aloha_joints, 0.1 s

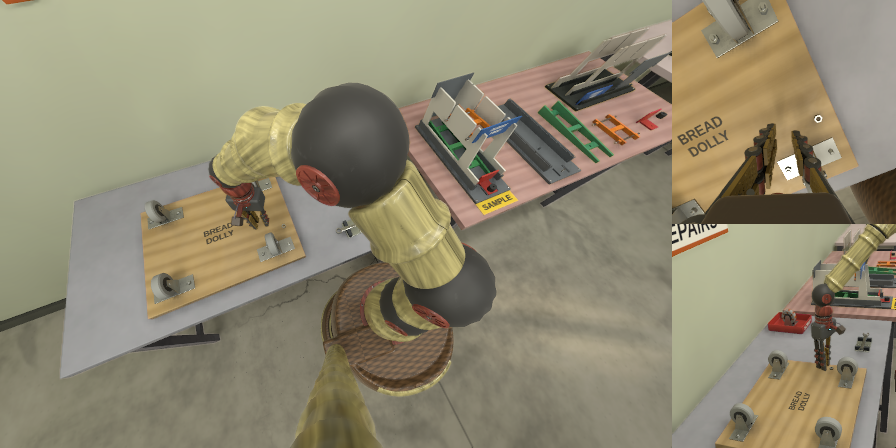R joints -38 4 34 97 2 44 56, 434 327 96, 1 3 -100, -32 -95 -3, 24. Torso joints 239. Camera 34 178 799, 40 -13 -91, -29 -96 0
[-0.670, 0.061, 0.599, 1.687, 0.026, 0.767, 0.973, 0.18, 0.239]

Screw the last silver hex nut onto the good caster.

[-0.602, 0.013, 0.619, 1.735, 0.072, 0.731, 0.482, 0.18, 0.239]
